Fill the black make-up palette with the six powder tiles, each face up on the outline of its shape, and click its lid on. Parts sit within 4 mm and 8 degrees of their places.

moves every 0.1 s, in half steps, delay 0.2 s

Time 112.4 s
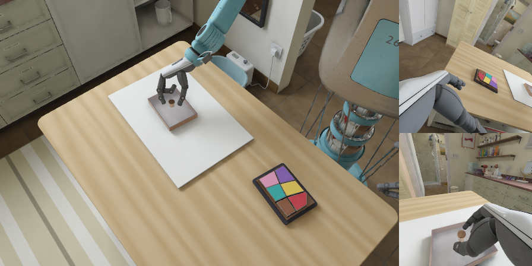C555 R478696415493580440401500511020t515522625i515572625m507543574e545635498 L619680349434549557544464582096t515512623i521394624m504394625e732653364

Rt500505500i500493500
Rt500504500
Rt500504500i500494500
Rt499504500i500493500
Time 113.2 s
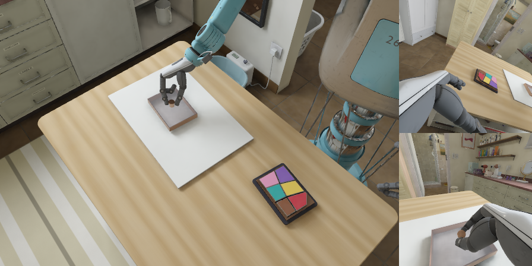C555 R478696415493580440401500511006t515531625i516561627m507543574e545635498 L619680349434549557544464582096t515512623i521394624m504394625e732653364

Rt501515495m500500497
R501492498i502487496m500500497
R504480495t502511497i502489497m500500497e495486506
R518472486t502506499i501494499m500500497e497488505
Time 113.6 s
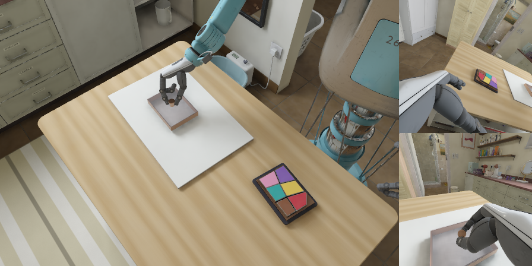C555 R478696415493580440401500511003t515533624i516559625m507544571e545635498 L619680349434549557544464582096t515512623i521394624m504394625e732653364

R535474468t502505499m500500497e507508499
R555480451500502500500t502508498i501492498m500500497e514528489
R572482435t501510497i501491497m500500497e515542478
R580486428t501511496i501490496m500500497e515550469
